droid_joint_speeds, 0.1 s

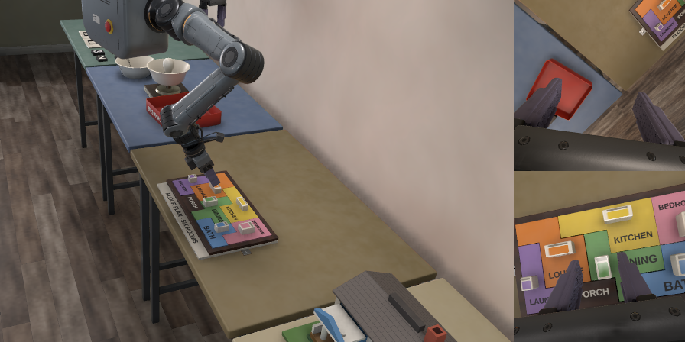R joints -41 91 -77 129 66 -27 -112, 63 -437 130, 46 -12 -88, -25 -97 0, 47. L joints 131 10 -97 114 -65 37 -51, 321 -47 503, -4 -8 -100, -96 -29 6, 94. Torso joints 671. Base. Camera -890 -1690 1091, 58 64 -51, 77 -63 9

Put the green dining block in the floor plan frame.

done
